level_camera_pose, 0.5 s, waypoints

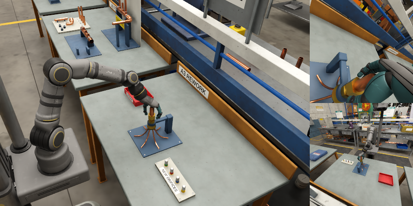R 10 859 977, -1 100 1, 95 1 -31, 44, tips 13 11 104, 20 67 105, 5 68 106. Base. Camera 1024, 2 63 78, 100 -3 0
R503715494499600501595501469044t500500500i500500500m500500500 B500500500

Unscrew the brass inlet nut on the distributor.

R503715494500600500502500400033t500506500i500495500m500494500
